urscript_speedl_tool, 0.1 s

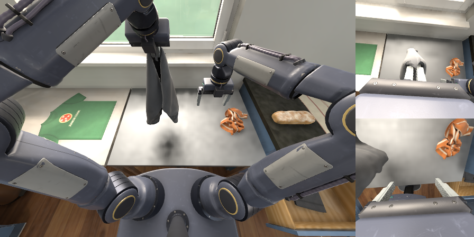R 156 409 373, 0 100 0, 100 0 0, 110. L -78 210 426, 1 82 57, 100 0 -1, 6. Base. Head 0 55. Camera 1110, 0 82 57, 100 0 0

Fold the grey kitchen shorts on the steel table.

speedl(in_tool([0.000, 0.000, 0.000, 0.00, 0.00, 0.00]), a=5) # right
rq_move(0) # right
speedl(in_tool([0.000, 0.000, 0.000, 0.00, 0.00, 0.00]), a=5) # left
rq_move(237) # left
set_base([0.000, 0.000, 0.00])
set_head([0.00, 0.00])
